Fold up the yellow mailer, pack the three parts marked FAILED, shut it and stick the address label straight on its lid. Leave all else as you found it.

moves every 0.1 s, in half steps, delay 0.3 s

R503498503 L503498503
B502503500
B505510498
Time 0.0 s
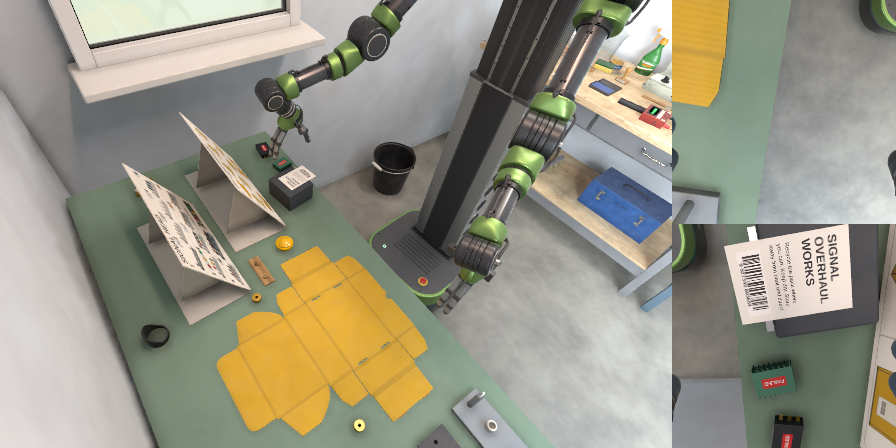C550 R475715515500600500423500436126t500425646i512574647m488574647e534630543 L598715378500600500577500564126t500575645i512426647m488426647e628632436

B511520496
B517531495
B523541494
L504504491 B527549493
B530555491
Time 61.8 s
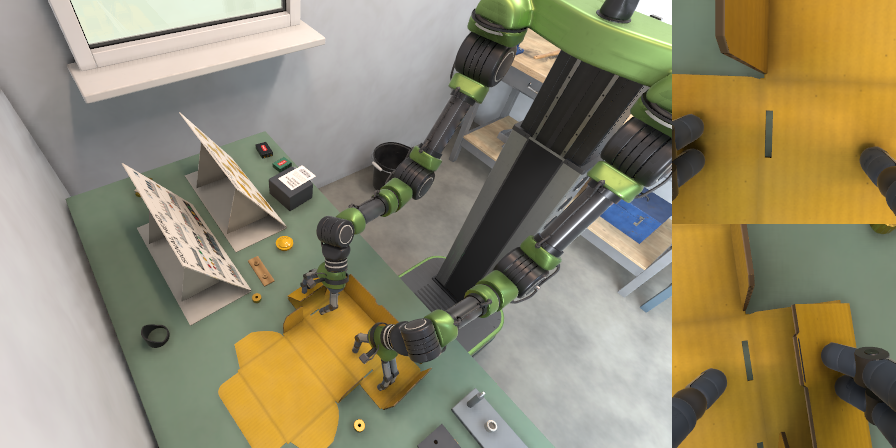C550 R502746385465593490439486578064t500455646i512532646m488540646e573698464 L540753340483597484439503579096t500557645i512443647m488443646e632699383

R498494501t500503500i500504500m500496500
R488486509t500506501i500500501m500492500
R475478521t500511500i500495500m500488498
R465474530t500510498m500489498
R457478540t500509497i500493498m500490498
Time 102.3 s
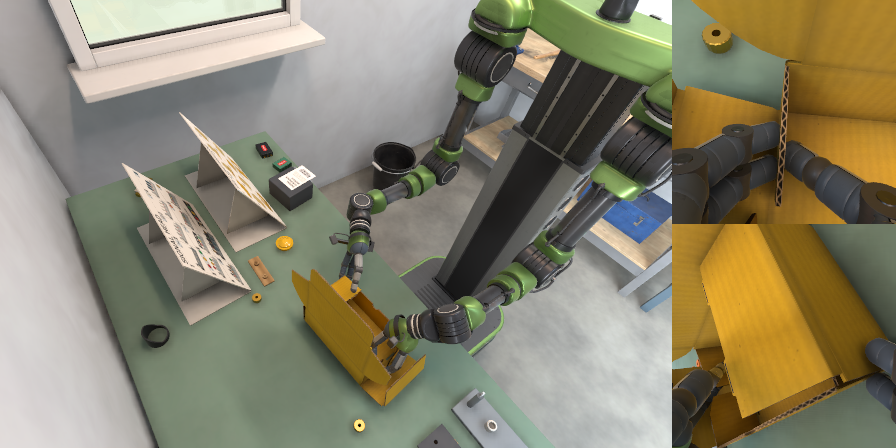C550 R526736392483560422486577562095t500446647i512558647m488559646e603712496 L543746338450575457434500575000t500505644i512491647m488491646e653709397

R500508506489498505500
R499508504490498503500
R499508502 L502514501
R499508502494498502500 L502508501
L502504501
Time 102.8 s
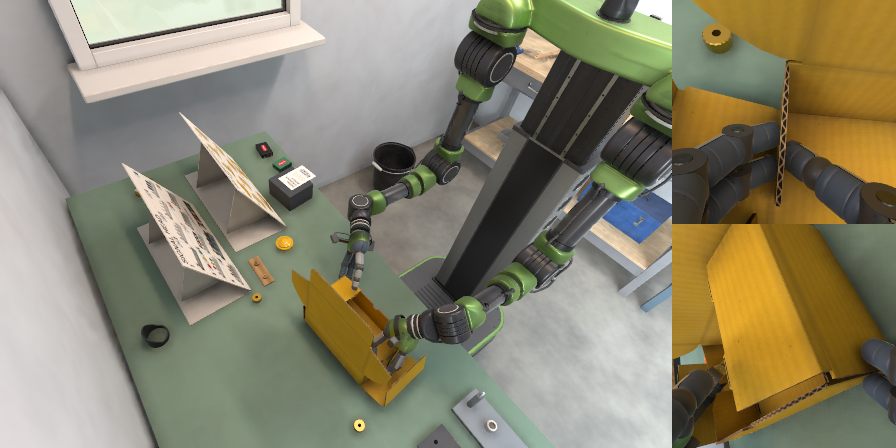C550 R526737394482555418483580558093t500446647i512555647m488557647e604712497 L543746338450575457434500575000t500505644i512491647m488491646e653709397

R499506502496498501500 L502500501
R499506502
R499506504496498501500
R500506506494500502500t500503500i500497500m500496501
R500508506494500500500m500497500 L501500504
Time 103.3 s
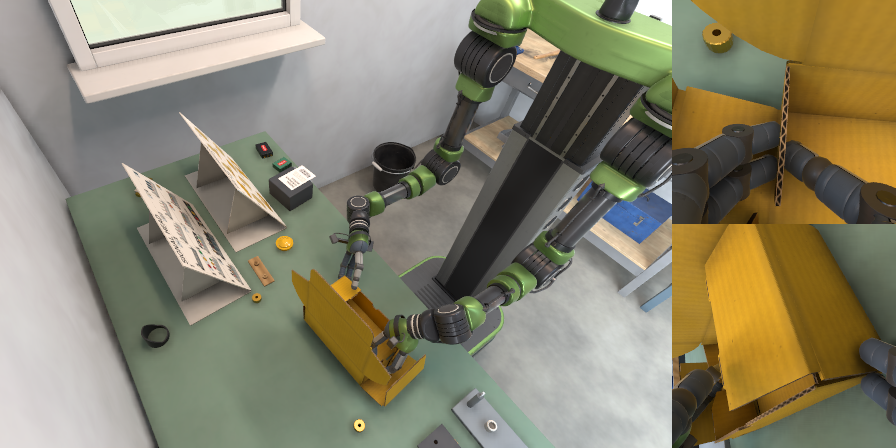C550 R526738394483553417482581555092t500446647i512555647m488556647e604712497 L543746338451576457435500576000t500505644i512491647m488491646e653709397

R500508506494498500500t500503500i500497500m500497500
R499508504498498501500t500503500i500496500m500497500
R500508500510502499500t500503500i500496500m500497500
R499510496527506499500t500504499i500496500m500497500
R500510492539510498500t500504499i500496500m500497500
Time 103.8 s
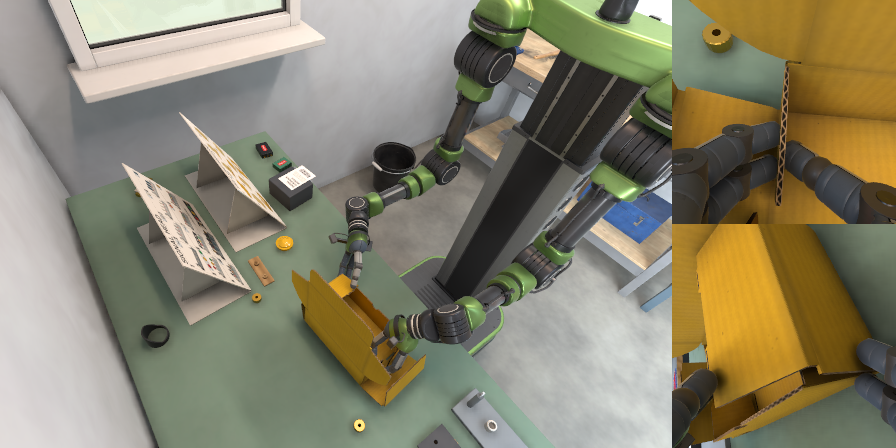C550 R526739395483551415482583553086t500449646i512552647m488552647e604712497 L543746338451576457435500576000t500506644i512491647m488491646e653709397

R499510490547512498500t500504500i500496500m500496500
R499508488551514499500t500505500i500495500m500495500
R497508490553514498500t500505500i500495500m500495500 L502502501
R497508490551514499500t500505500i500494500m500495500
R496508493551514499500t500505499i500494499m500495499
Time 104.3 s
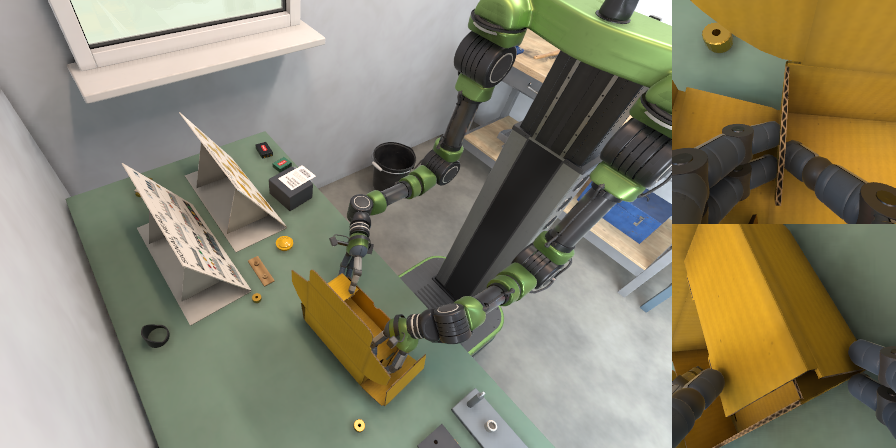C550 R525742394481566428485571569076t500454646i512547647m488547647e604712497 L543746338451576457435500576000t500506644i512491647m488491646e653709397

R497510495547514498500t500505499i500493499m500495499
R495510497543512499500t500505500i500493500m500494500
R494512502537512498500t500505500i500493500m500495500
R495512503529510499500t500505500m500495500
R496516507523508500500m500497500
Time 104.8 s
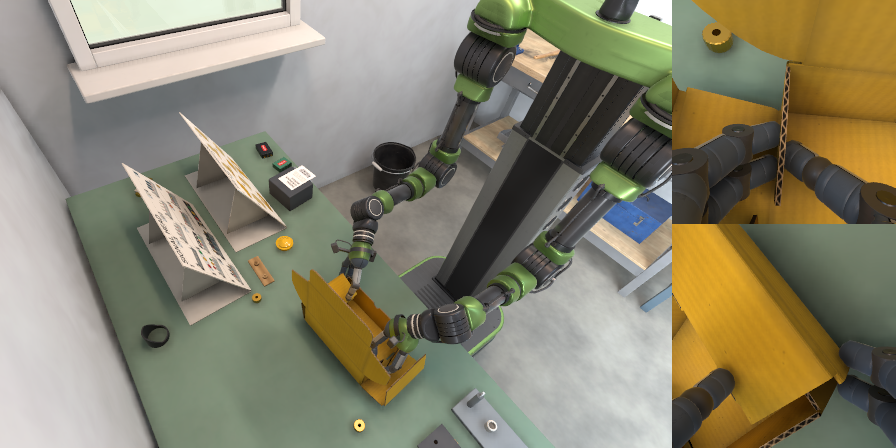C550 R525744393477586455492545589063t500461645i512541646m488540646e600711493 L543746338451576457435500576000t500506644i512491647m488491646e653709397

R496518509518506499500
R495522512516504498500
R495524514514504498500i500497499
R494526516514504498500i500496499
R494526516514504498500
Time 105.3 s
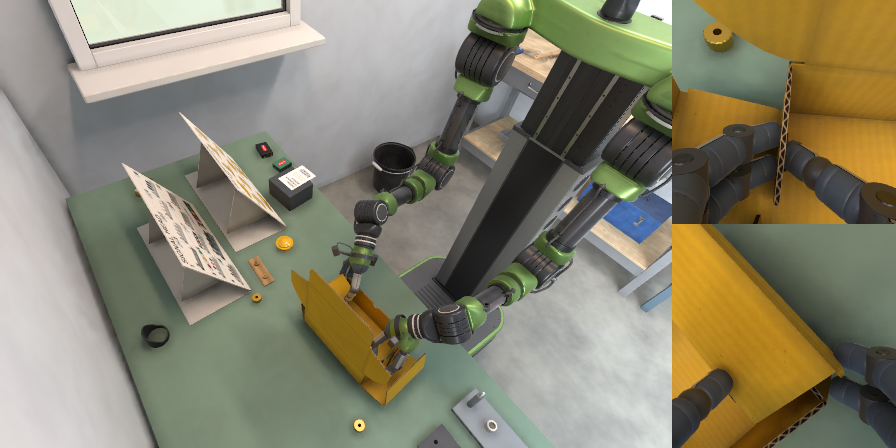C550 R525744393475592469497531595060t500459645i512538647m488535646e597711489 L543746338451576458435500576000t500506644i512491647m488491646e653709397

R494526516516504498500i500498500
R496528516518506497500
R496528516518506497500
hold
hold
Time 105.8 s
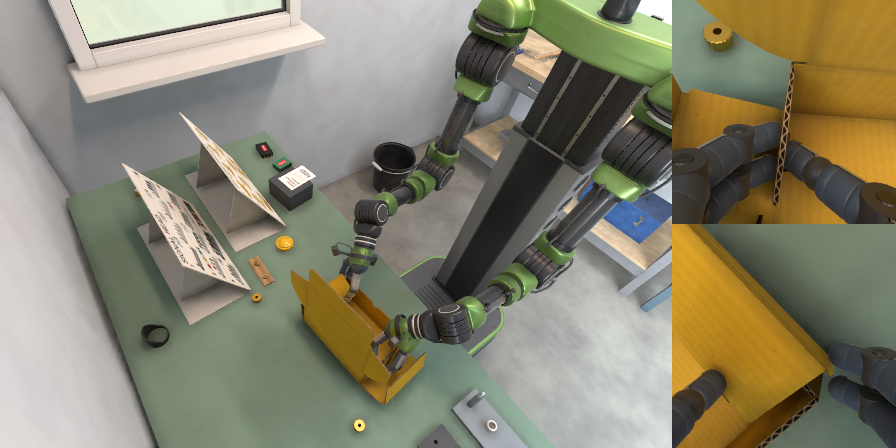C550 R524744395475593473497527596063t500455645i512535646m488535646e597711488 L543746338451576458435500576000t500506644i512492647m488491646e653709397

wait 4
R498502501500500500500 L498500501
hold
hold
hold
R500504506i500498500
